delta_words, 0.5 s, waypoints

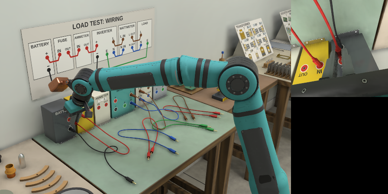R -294 643 1168, -32 90 31, -69 0 -72, 11. Camera 742, 0 42 91, 100 0 0

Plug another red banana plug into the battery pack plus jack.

R left 11 down 1 away 11 tipaway 0 close 11
